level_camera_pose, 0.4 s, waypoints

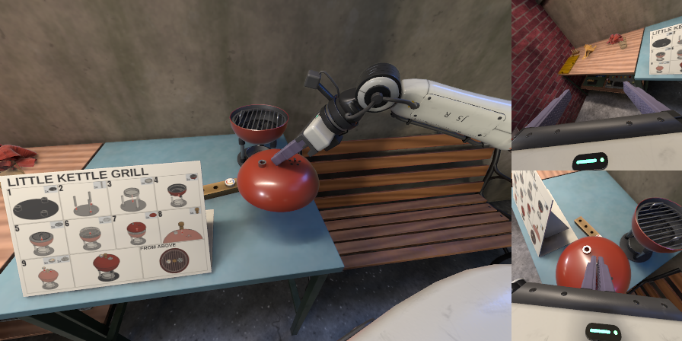R 58 313 420, -54 78 31, 51 0 86, 4. L -523 83 -218, -66 50 57, 75 37 55, 128. Base. Head -27 40. Camera 518, 0 64 77, 100 0 0
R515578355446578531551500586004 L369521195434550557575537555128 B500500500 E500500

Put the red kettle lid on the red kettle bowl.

R512558368447577535555500583000
